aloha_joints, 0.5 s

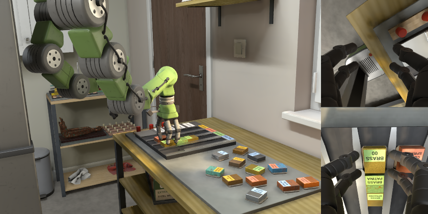R joints -40 30 -3 74 136 126 85, 463 128 59, 0 0 -100, -2 100 0, 49, tips 19 -32 146, 18 33 147, -18 32 147, -18 -32 146. L joints 36 -29 64 73 127 139 -122, 363 403 113, 0 0 -100, 84 -54 0, 58, tips 18 38 147, 18 -37 147, -18 -37 147, -18 36 147. Torso joints 781. Base. Camera -93 -1053 498, 40 89 -23, 91 -42 -4
[0.627, -0.501, 1.123, 1.270, 2.215, 2.422, -2.123, 0.46, 0.018, 0.038, 0.147, 0.018, -0.037, 0.147, -0.018, -0.037, 0.147, -0.018, 0.036, 0.147, -0.702, 0.526, -0.048, 1.283, 2.372, 2.193, 1.481, 0.39, 0.019, -0.032, 0.146, 0.018, 0.033, 0.147, -0.018, 0.032, 0.147, -0.018, -0.032, 0.146, 0.781, 0.000, 0.000, 0.000]

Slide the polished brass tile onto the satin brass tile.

[0.626, -0.503, 1.123, 1.271, 2.215, 2.422, -2.122, 0.46, 0.018, 0.037, 0.147, 0.018, -0.037, 0.147, -0.018, -0.037, 0.147, -0.018, 0.037, 0.147, -0.554, 0.442, 0.028, 1.358, 2.300, 2.305, 0.902, 0.46, 0.019, -0.037, 0.146, 0.018, 0.037, 0.147, -0.018, 0.037, 0.147, -0.018, -0.037, 0.146, 0.781, 0.000, 0.000, 0.000]
